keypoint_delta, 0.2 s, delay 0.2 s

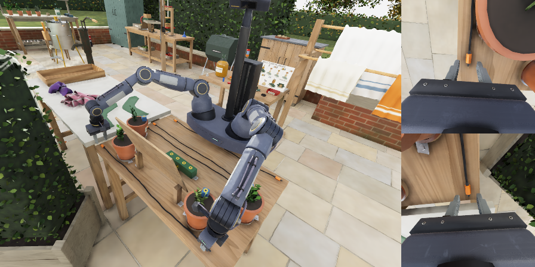R -530 701 881, -10 99 10, -69 0 -73, 40. L 86 701 331, -11 99 10, 67 0 74, 40. Base. Camera 759, 5 57 82, 100 -8 0

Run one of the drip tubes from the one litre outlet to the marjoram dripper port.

R501514499495499497504499505 L499513503497501496505501505 B500500500
